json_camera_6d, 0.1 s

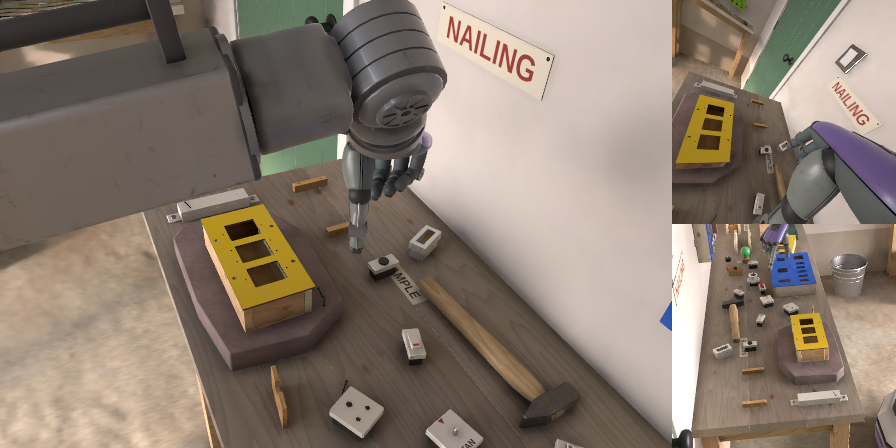R 32 -17 574, -4 79 62, 19 -60 78, 60, tips 15 -7 122, 15 101 119, 6 36 87, -9 32 78, -19 32 71. Base. Camera 601, 3 -79 -62
{"arm": {"position": [0.032, -0.017, 0.574], "rotation": [-0.980, -0.149, 0.129, 0.193, -0.598, 0.778], "gripper": 0.060, "thumb": [0.015, -0.007, 0.122], "index": [0.015, 0.101, 0.119], "middle": [0.006, 0.036, 0.087], "ring": [-0.009, 0.032, 0.078], "little": [-0.019, 0.032, 0.071]}, "base": [0.000, 0.000, 0.000]}

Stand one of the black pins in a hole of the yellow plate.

{"arm": {"position": [0.030, 0.000, 0.583], "rotation": [-0.998, -0.059, 0.013, 0.046, -0.613, 0.789], "gripper": 0.047, "thumb": [0.015, 0.004, 0.122], "index": [0.015, 0.091, 0.122], "middle": [0.006, 0.037, 0.087], "ring": [-0.008, 0.031, 0.077], "little": [-0.017, 0.032, 0.071]}, "base": [0.000, 0.000, 0.000]}
